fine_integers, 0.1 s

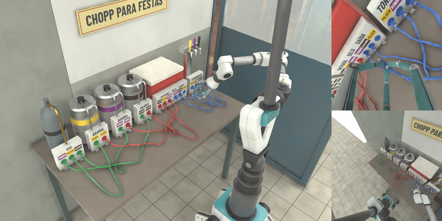R 574 -197 894, 55 16 -82, -79 -23 -57, 13, tips 0 -17 198, 9 4 199, -10 5 199. Base. Camera -389 1072 1973, 56 -56 -61, -70 -71 1
57412,-19706,89443,-20902,15679,-4882,1257,0,-1750,19760,895,414,19863,-969,453,19851,0,0,0

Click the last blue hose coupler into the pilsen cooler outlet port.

60469,-20775,88369,-19252,17454,-5899,44,0,-1706,19803,-504,312,19363,429,241,19349,20,-3,-1
